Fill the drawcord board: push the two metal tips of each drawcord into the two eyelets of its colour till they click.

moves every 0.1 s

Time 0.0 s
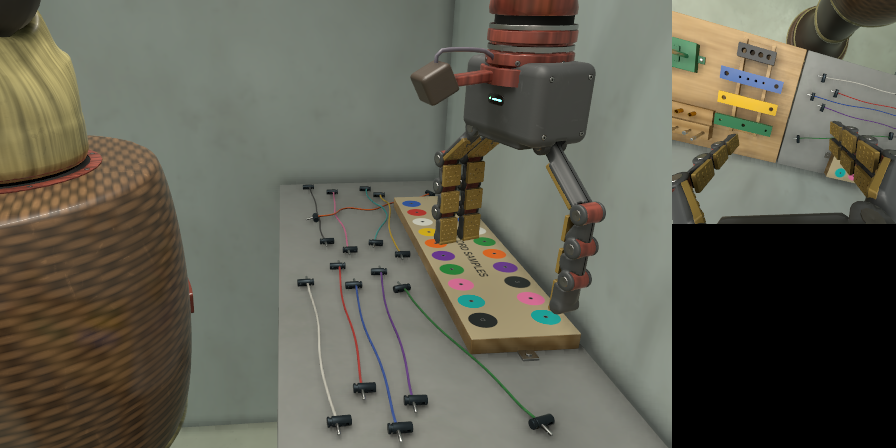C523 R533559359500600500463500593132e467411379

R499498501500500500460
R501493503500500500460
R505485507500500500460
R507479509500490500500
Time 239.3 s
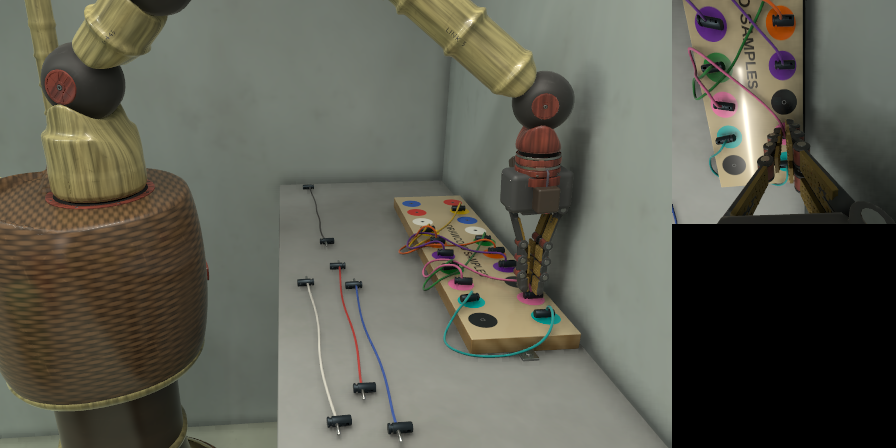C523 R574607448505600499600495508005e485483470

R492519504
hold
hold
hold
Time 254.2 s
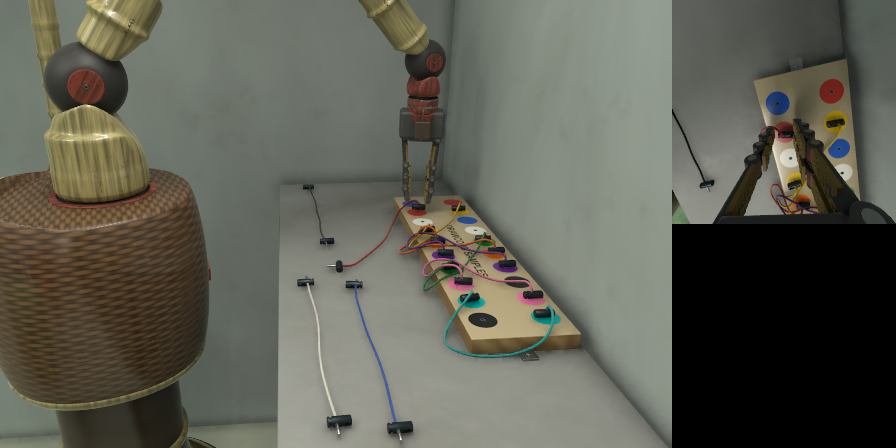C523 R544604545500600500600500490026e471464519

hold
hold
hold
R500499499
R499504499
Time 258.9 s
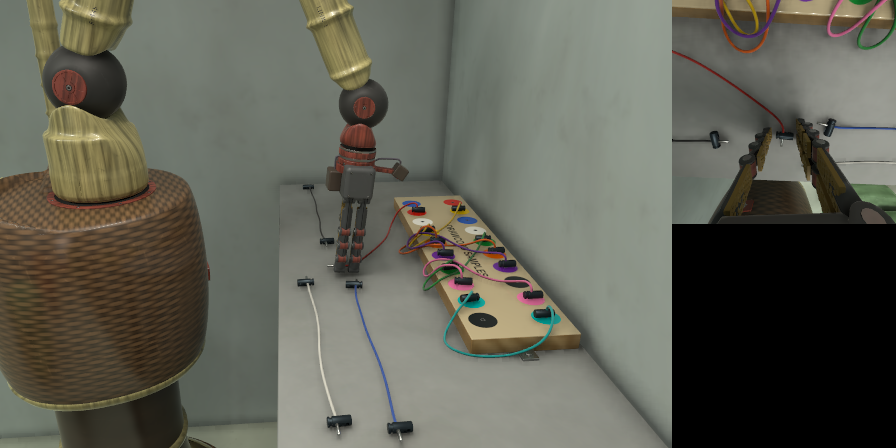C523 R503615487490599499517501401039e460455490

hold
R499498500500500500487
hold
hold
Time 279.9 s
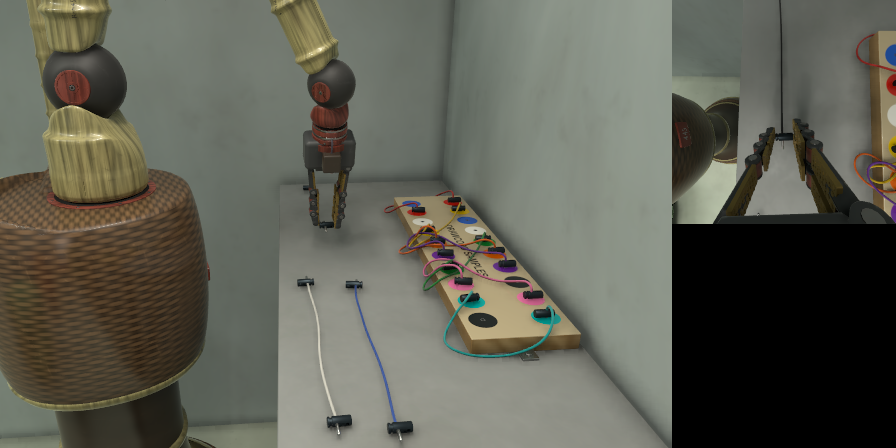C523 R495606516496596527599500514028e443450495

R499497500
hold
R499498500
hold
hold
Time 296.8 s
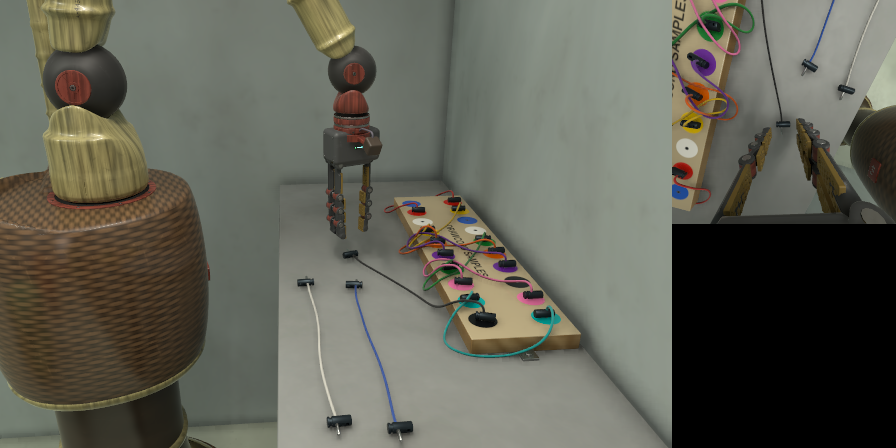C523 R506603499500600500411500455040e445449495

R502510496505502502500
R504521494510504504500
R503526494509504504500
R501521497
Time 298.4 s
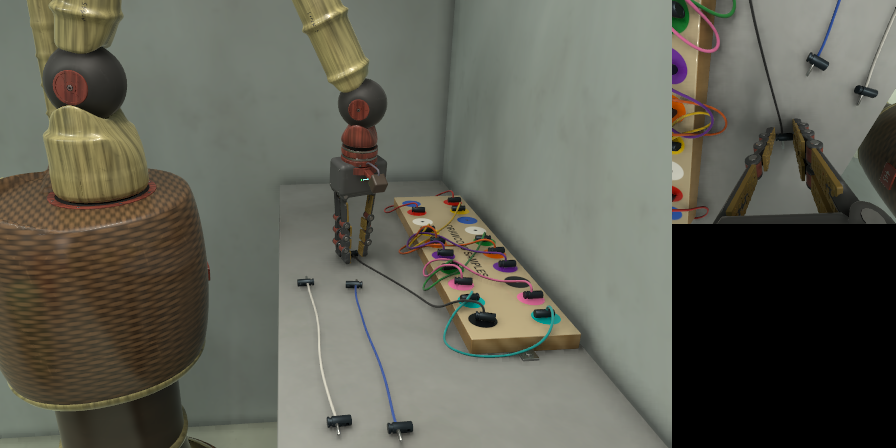C523 R507615497496599510409501459028e455457491

R498498501494500497500
R497498502488500495500
R497498504485499493500
R497498504485499493500
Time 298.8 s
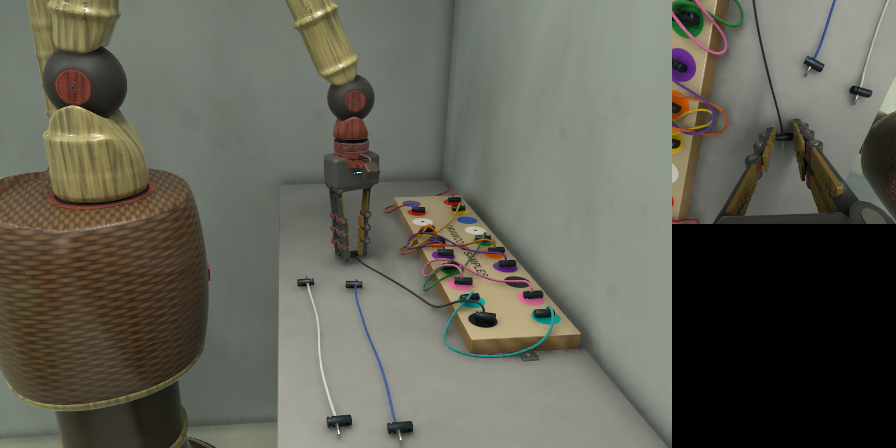C523 R507615497502600497409500459028e453456496

R497498504485500493500
R498497503486500493500
R499493502490500494500
R500487500494500496500
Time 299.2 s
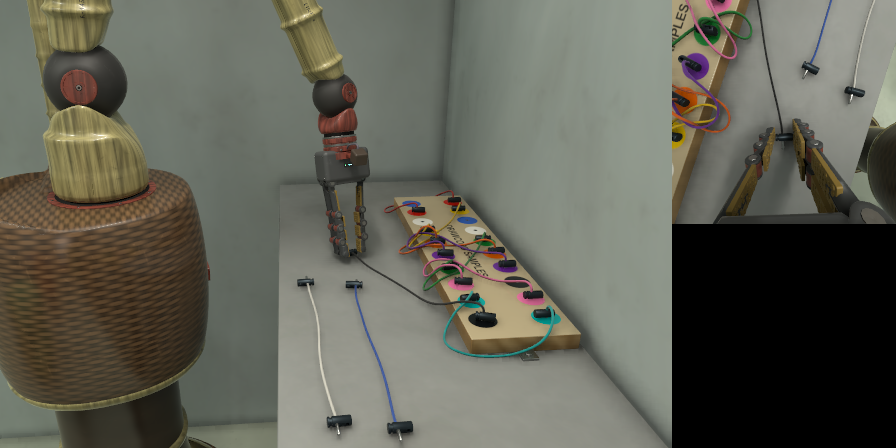C523 R506613499512597477409501458028e447457503

R500478500497501498500
R499474499498500500500
R499480500499500500500
hold
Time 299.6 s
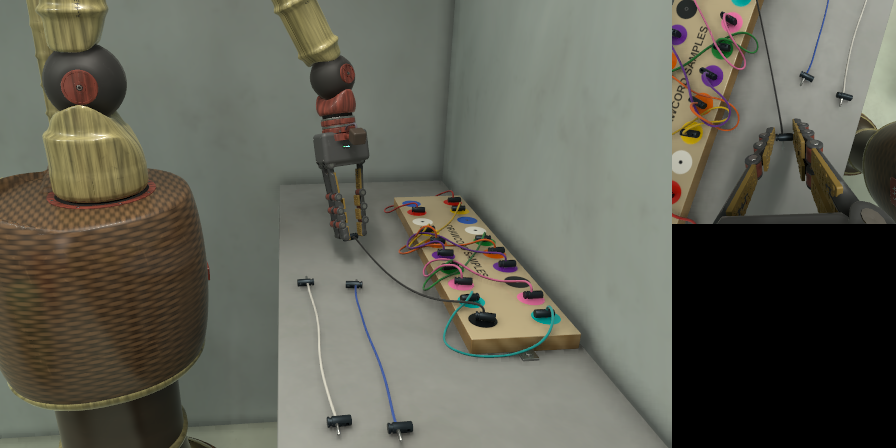C523 R506605499512596475409501458028e441452503

R499499499
hold
hold
hold
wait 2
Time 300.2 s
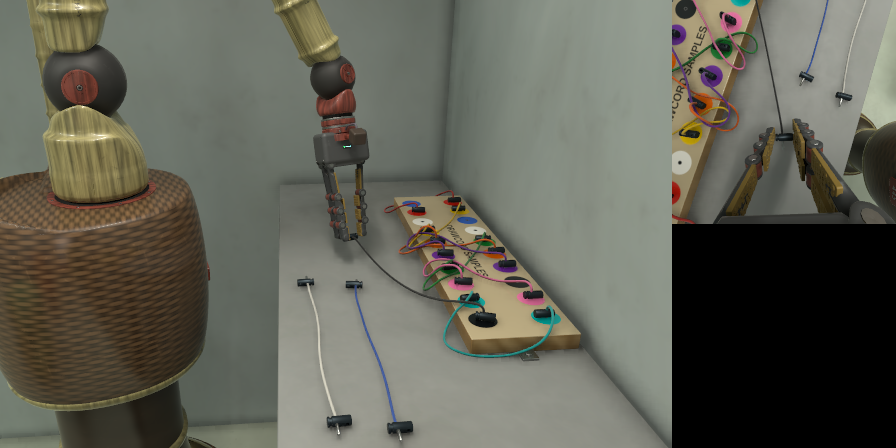C523 R506606499512596475409501458028e441452503

hold
R502488495
R504474491500503500500
R509456484500518500500
R511447480500535500500
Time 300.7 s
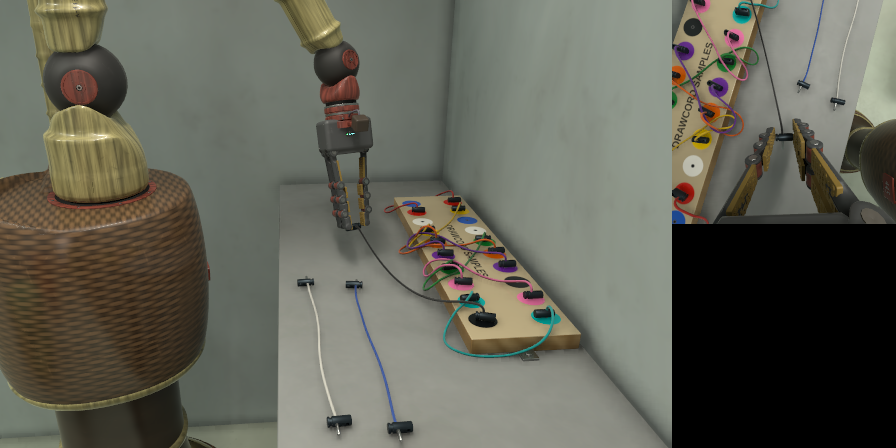C523 R508597496510596474406501466028e438448501

R515447476500547500500
R516455473500552500500
R519469468500554500500
R521481465500554499500
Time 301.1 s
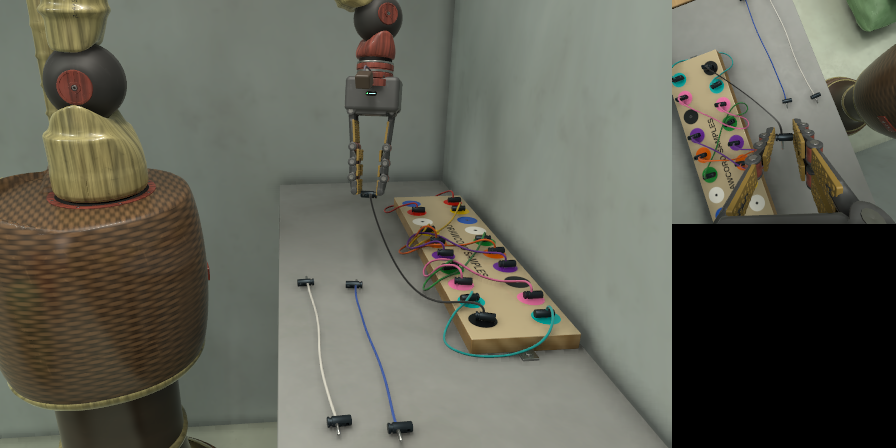C523 R514579485493596474406502533028e439445496

R522495463500554499500
R522502463501553499500
R521509465501553499500
R522511468501553498500
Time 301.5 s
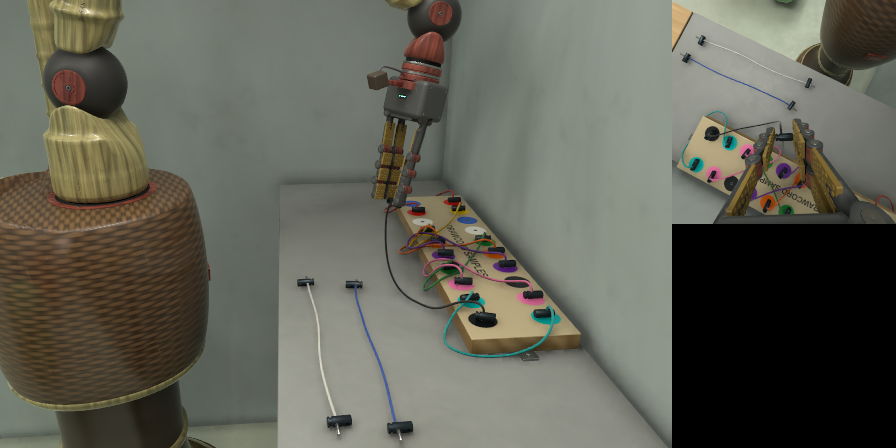C523 R523579471478597488453501588028e453452487

R524514473501553499500
R528515477501553499500
R532516484502552501500
R536516491503551503500
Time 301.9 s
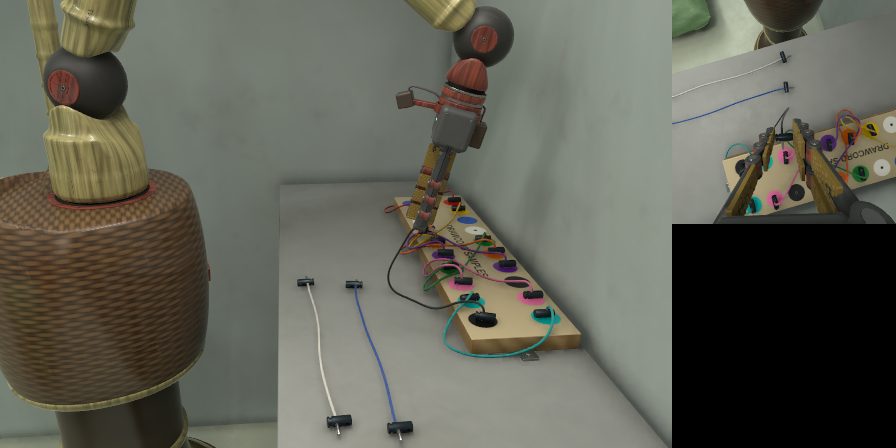C523 R535585461476597507525499597028e465462476

R537516500507548509500
R538515506511546513500
R538516508517544514500
R538516508521542513500
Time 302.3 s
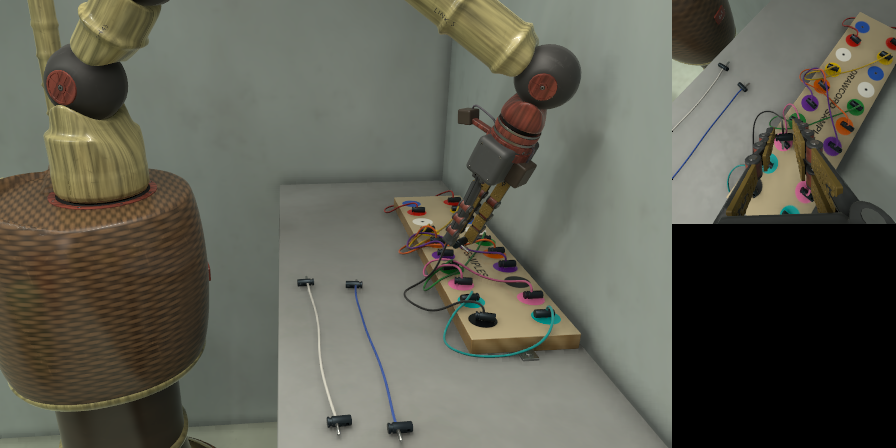C523 R551592461475589537579497561028e480480464

R537516506524539511500
R538516505525536508500
R536516503520528504500
R533514503514518502500
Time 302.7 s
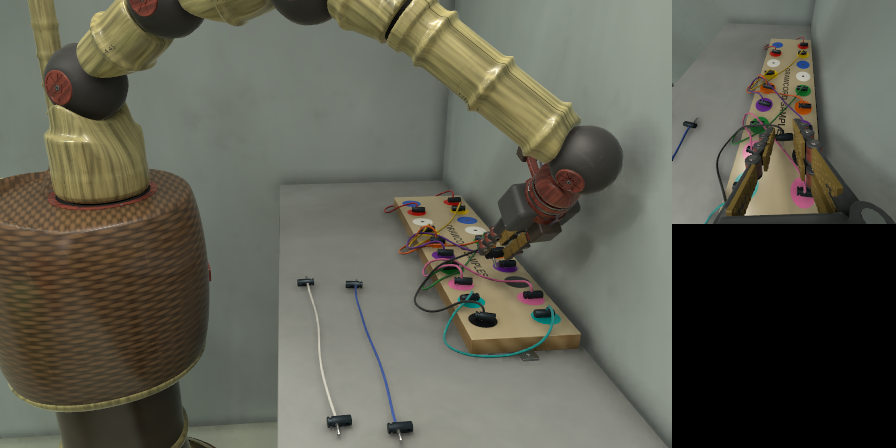C523 R566600462491569572599496516028e487501450

R525509504508509500500
R516506504
R507501502
hold
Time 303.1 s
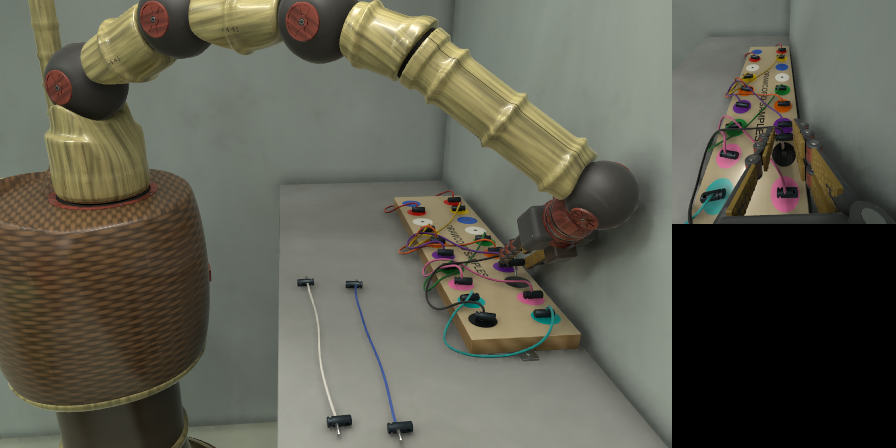C523 R574603462496564577600496508028e490511448

hold
R498499501
hold
hold
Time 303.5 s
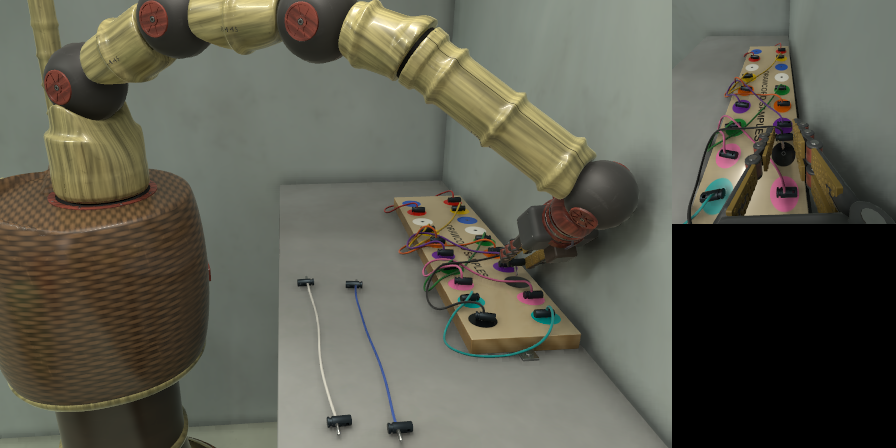C523 R574603462497564577600496508028e490511448

hold
R499497502
hold
R499498502
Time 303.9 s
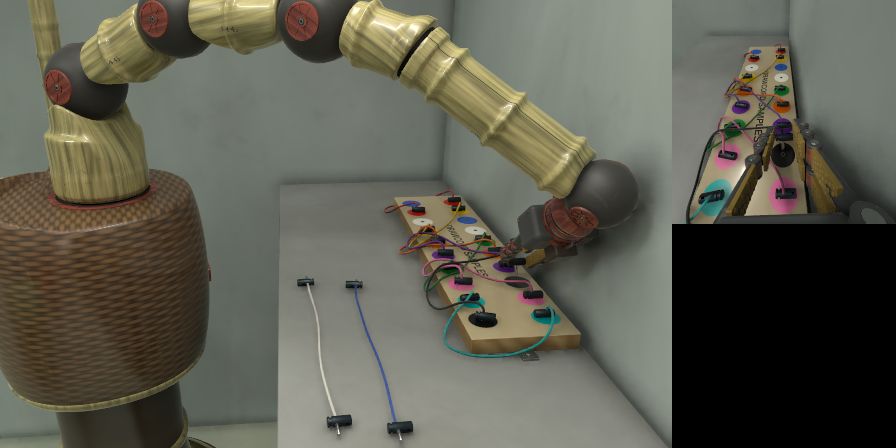C523 R574603463497564577600496508028e491511448

hold
R498498501
hold
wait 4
R498499498
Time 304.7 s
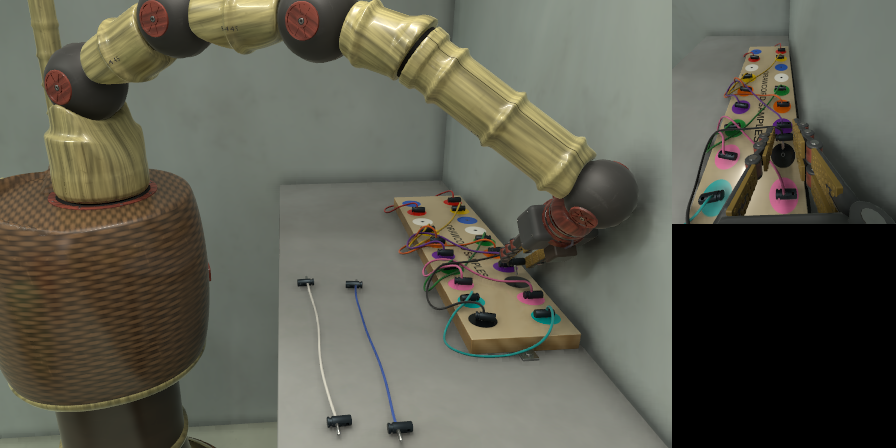C523 R574603463497564577600496508028e490511449

R498500496
R498502495
R499502496
R499503499
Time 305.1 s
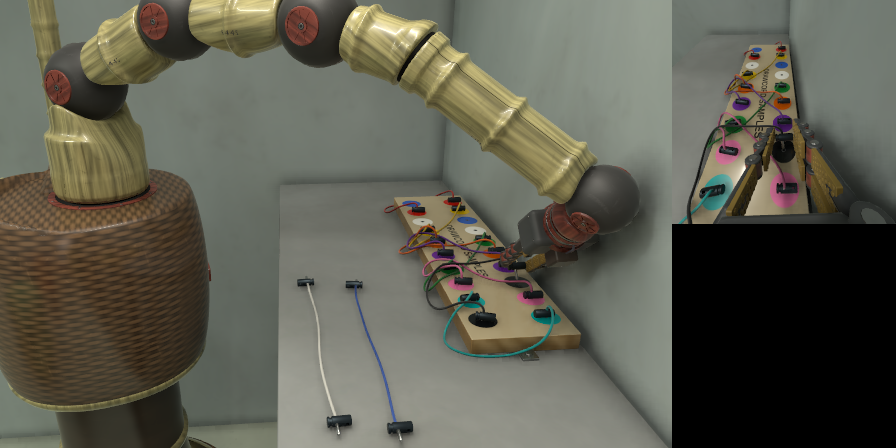C523 R574604461497564577600496508028e491513448

R499503501499500499500
R498503502
R498502501
hold
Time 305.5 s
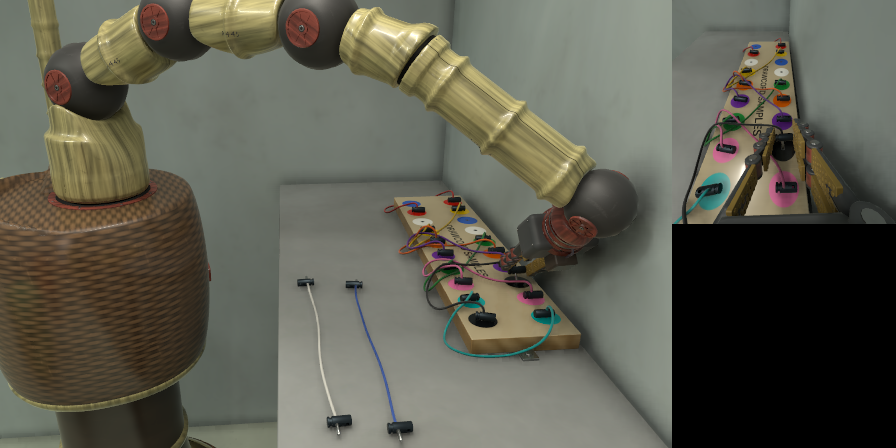C523 R574606461497565576600495508028e491513448

hold
R499500499498500500500
R499500498495500500500
R499500497490501499500
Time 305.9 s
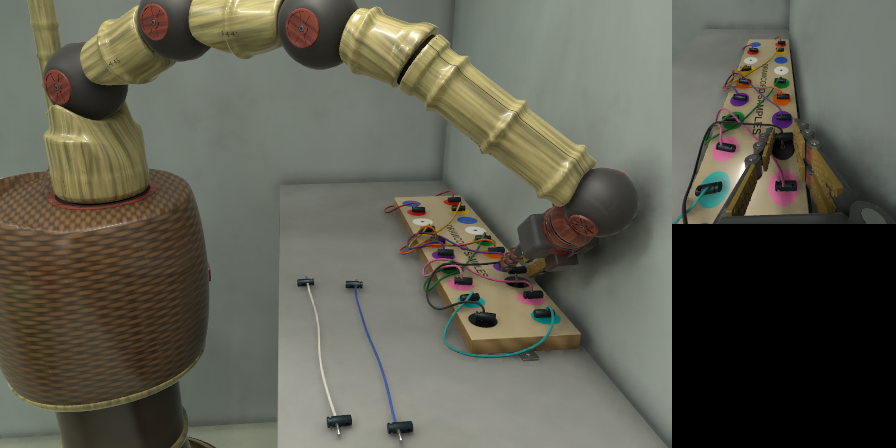C523 R574606461497566575600495508029e491513448

R499499497486501498500
R499499496483501498500
R499500497481501499500
R499499499478501498500
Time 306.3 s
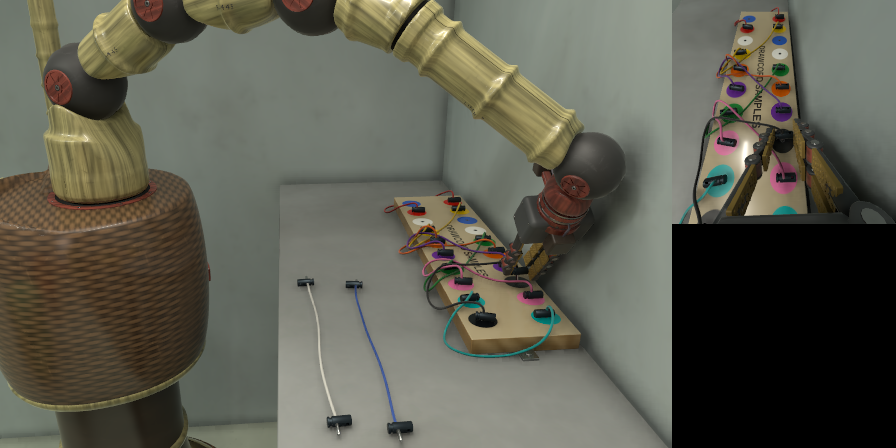C523 R575607460500581559600495507029e489501454

R498499501476500498500
R498499503475500498500
R498500503475501498500
R498501503475501498500
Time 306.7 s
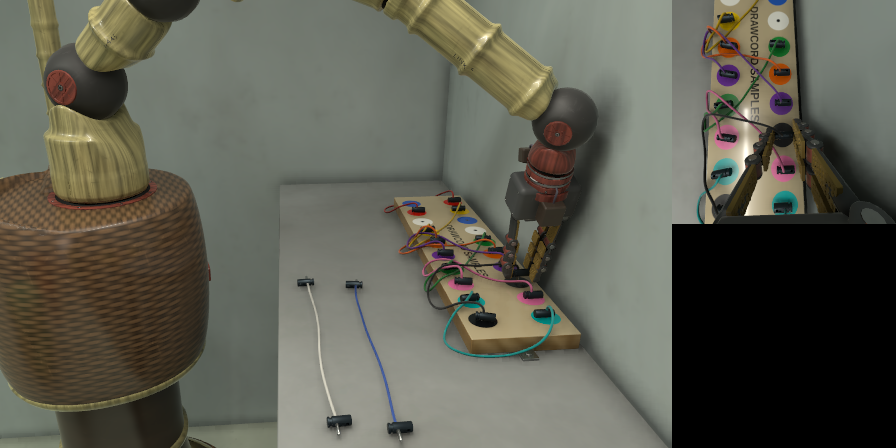C523 R575607460502595530600496508029e486488465

R498501503477501498490
R498501502481501498490
R498502501487501499490
R498503500493500500500
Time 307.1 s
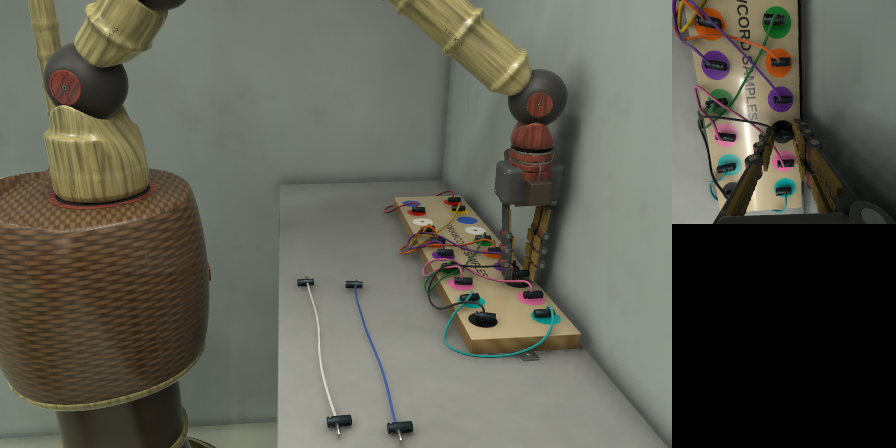C523 R575608461505600503600495507028e484482475

R497504499497500500500
R497504500
R496504500
hold
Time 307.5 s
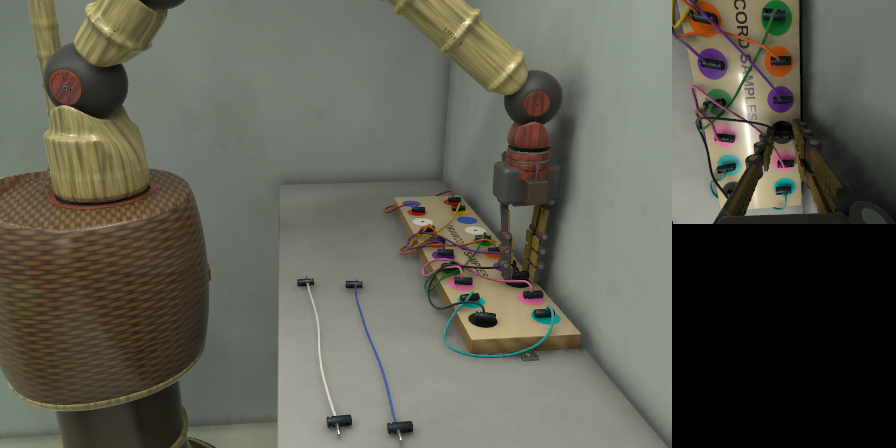C523 R574609461505600500600495508027e484482476

hold
R497502501500500501510
R498500501500500501507
hold
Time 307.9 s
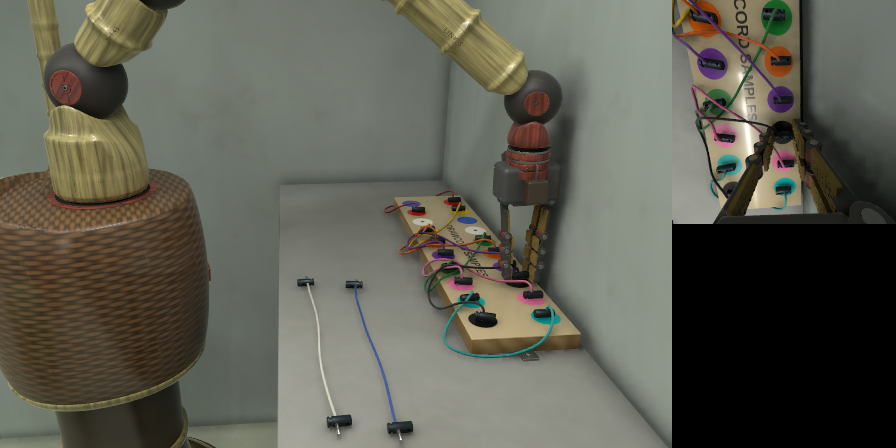C523 R575609461505600500600495508027e484482477

R498498501
R497490503
R497481505500500500483
R498481505
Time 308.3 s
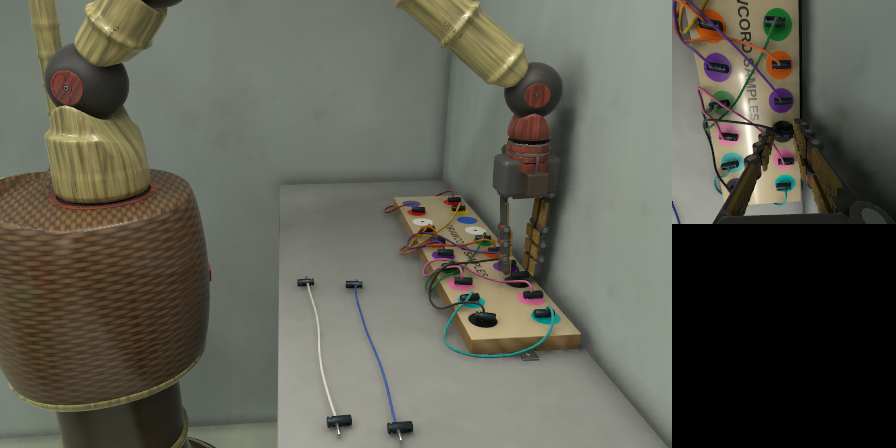C523 R574605462505600500600495508027e483480477

hold
hold
hold
hold
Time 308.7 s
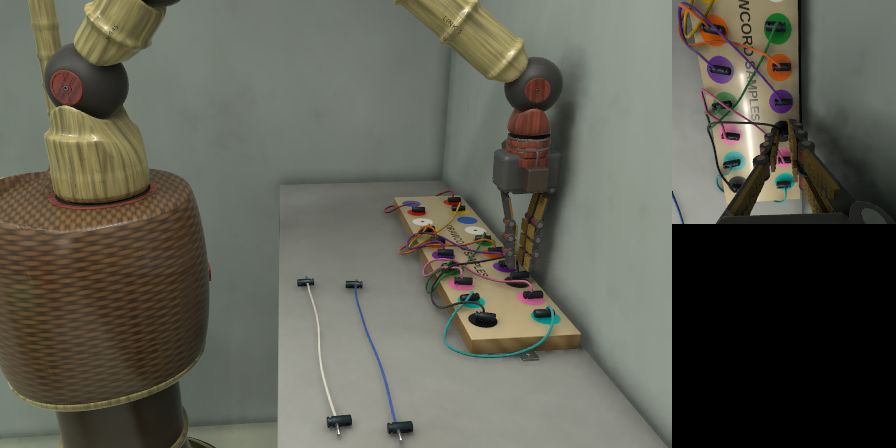C523 R574604463504600500600496508013e482479478

hold
R497503501
R497509501
R496512501
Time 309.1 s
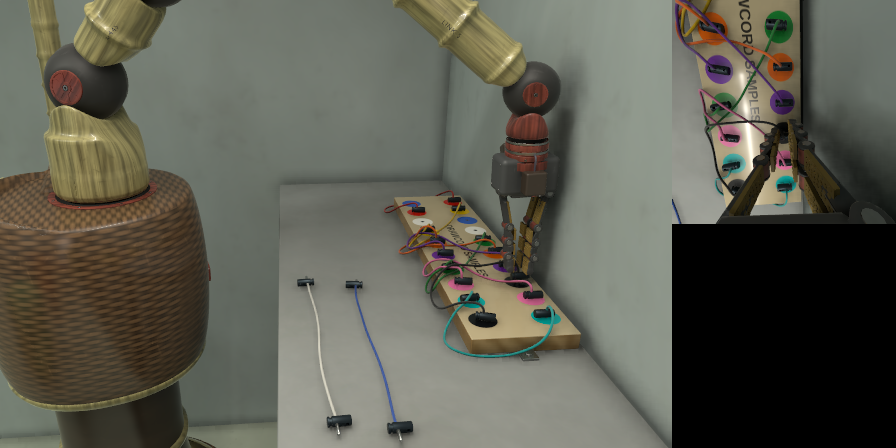C523 R574606463505600500600495508013e483480478

R496510501
R494514501
R493516501
hold
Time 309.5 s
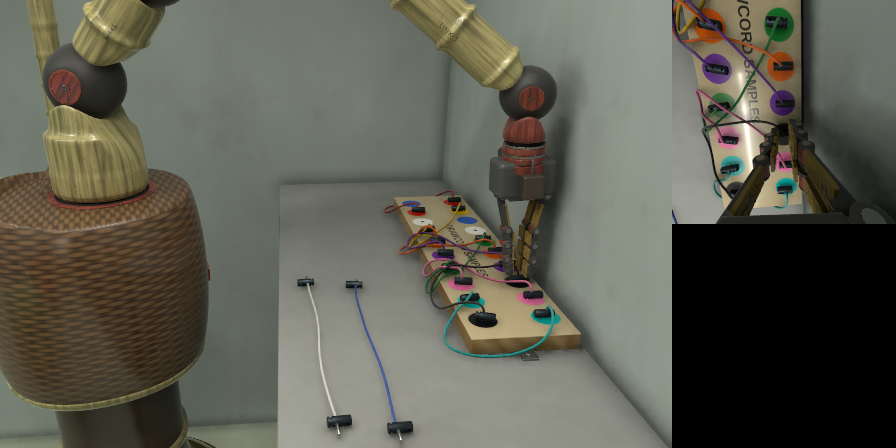C523 R574607463506600499600494508014e483481478

hold
hold
hold
R496505500
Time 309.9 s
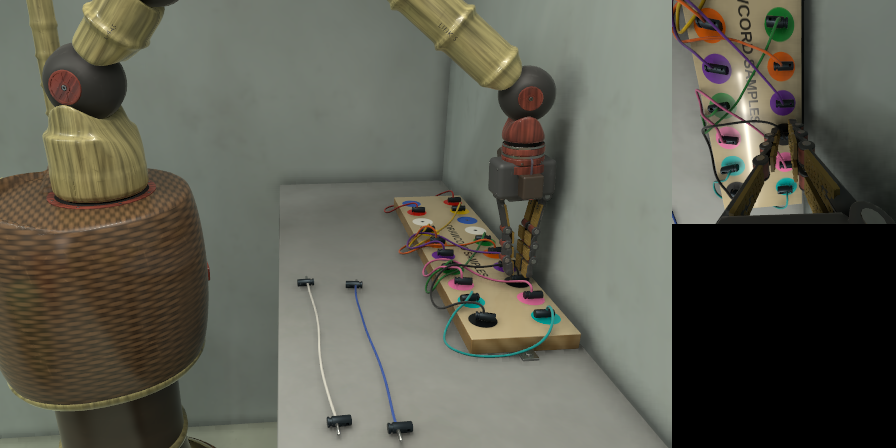C523 R574607463506600499600494508014e483481478

R498498500501500502526
R498489500
R494479500
R479467501500493500500
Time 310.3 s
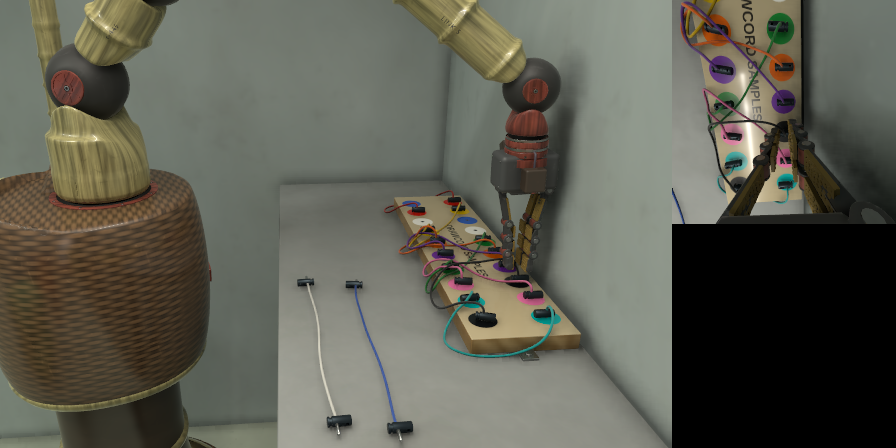C523 R573603463504600500600496508013e482479478

R462464501499483500500
R453470502498467500500
R452480502498454501500
R456489502498446502500
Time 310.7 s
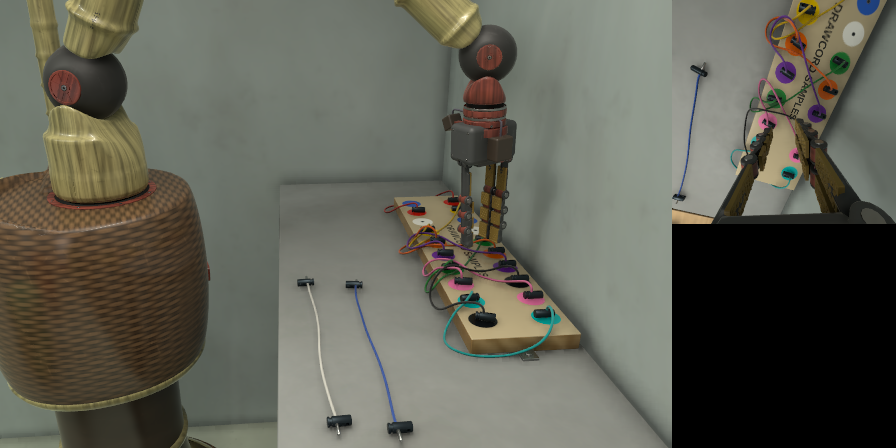C523 R555593464505600500584496555040e468464479

R460493501498444503500
R462495501498444503500
R463496501499444503500
R464496502499444502500
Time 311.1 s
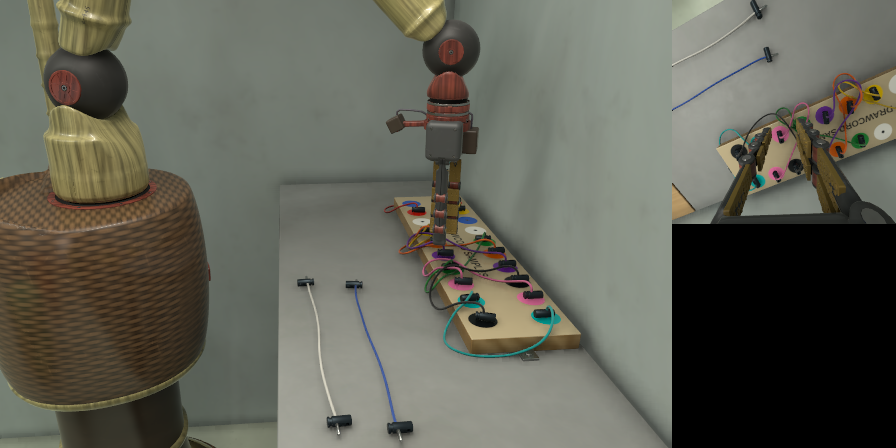C523 R540591464502600500521500598040e459457480

R466497502499444502500
R466499502499444501500
R467500502500444501500
R467501502500445501500
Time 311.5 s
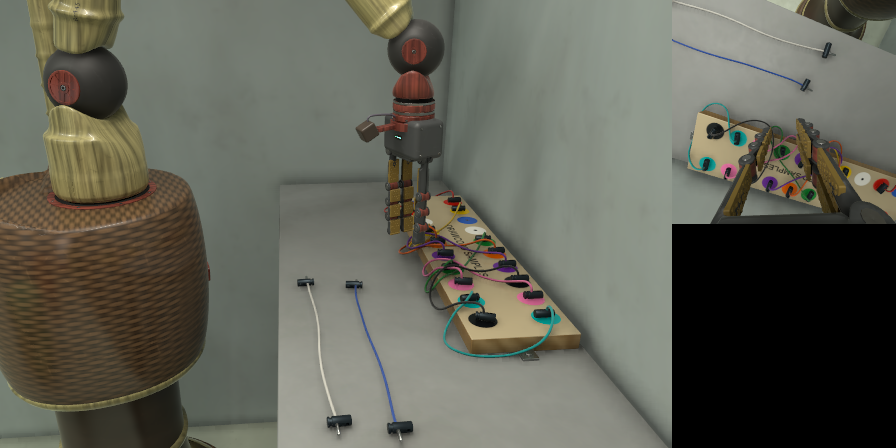C523 R527591465501600500447501585040e451452481

R467504503500445501500
R466509504500445500500
R466513505500448500500
R468518504499457500500
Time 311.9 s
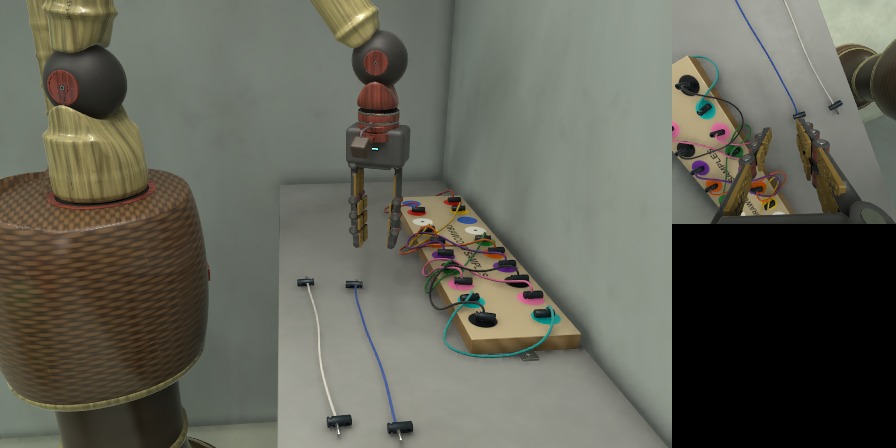C523 R514596467501600500404501527040e445449481

R473519503499468500500
R479517503500483500500
R486511502500494500500
R492505501
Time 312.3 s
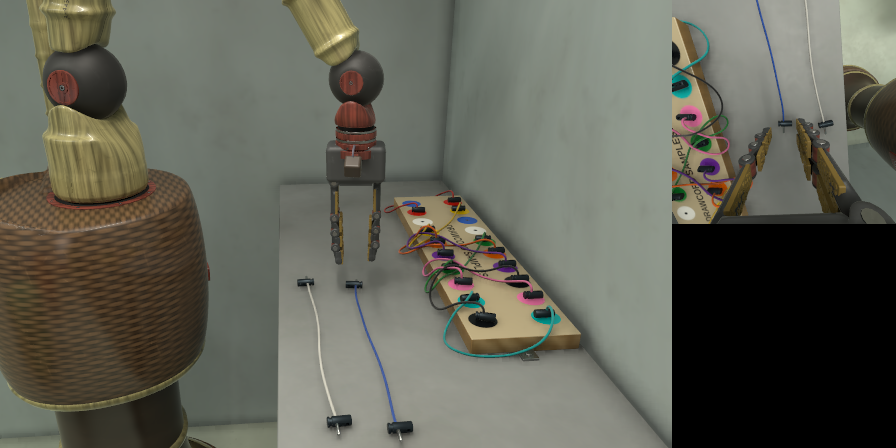C523 R506603468501600500400501505040e444450481

hold
hold
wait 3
R498510498500501500500
R498521495500503500500
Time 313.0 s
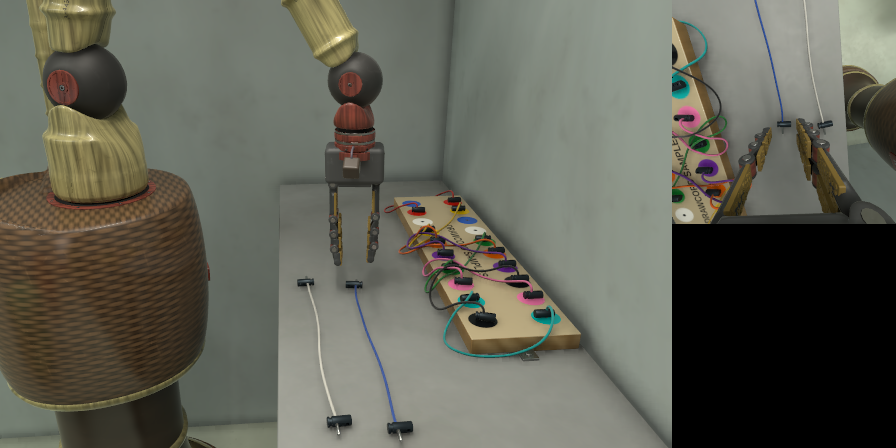C523 R506604467501600500400501506040e445451481

R498526496
R500521498
R499514500
R498509501
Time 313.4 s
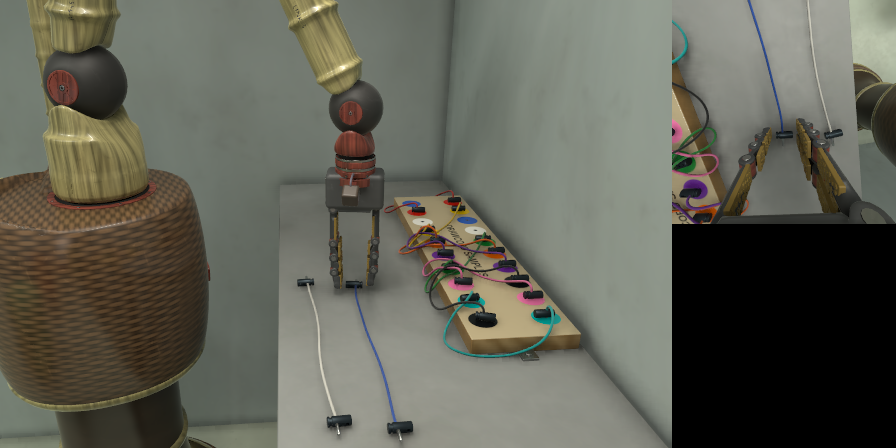C523 R506614466500600500400500508040e451456479

R498504501
R499501501500500500500
hold
R499498500500500500487
